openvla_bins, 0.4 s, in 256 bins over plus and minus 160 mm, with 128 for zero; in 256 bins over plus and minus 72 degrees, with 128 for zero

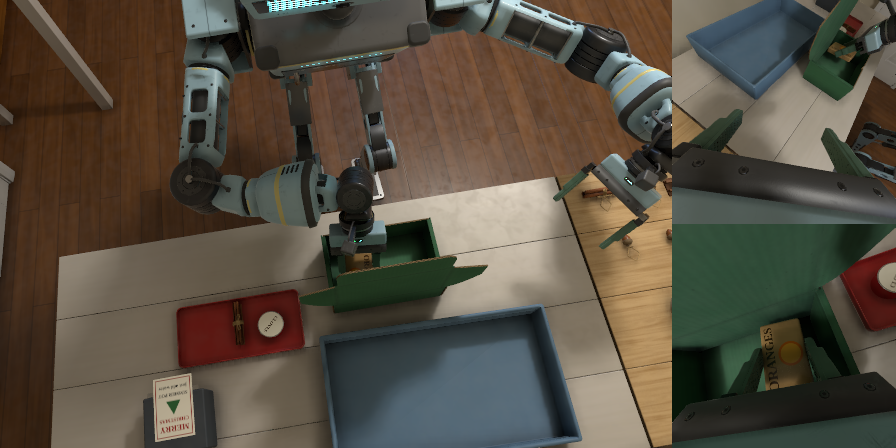R 50 107 1076, 7 83 56, -100 7 2, 57. L 471 -10 971, -56 65 52, -58 -75 31, 110. Base. Camera 1104, -4 -36 -93

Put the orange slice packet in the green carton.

130 141 150 134 127 128 126 128 128 128 128 128 128 255 128 128 128
